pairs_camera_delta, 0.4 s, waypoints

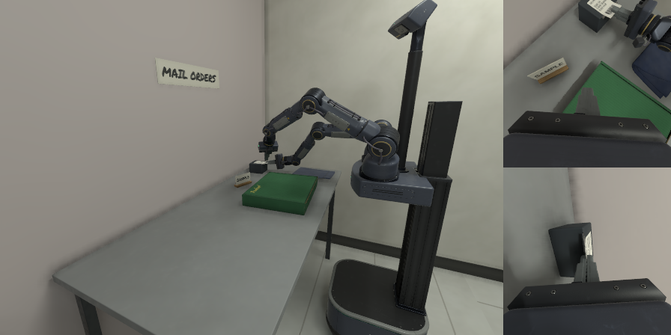R 126 -39 1791, -89 7 45, -18 -96 -19, 0. L 91 -57 1432, -6 68 73, 99 -7 15, 0. Base. Camera 520, -2 -96 -27

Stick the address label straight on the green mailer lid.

R: position x=+1 y=+1 z=+0 rotation rx=+0.0 ry=+0.0 rz=-0.2 grip=-1 | L: position x=+0 y=+0 z=+0 grip=+4
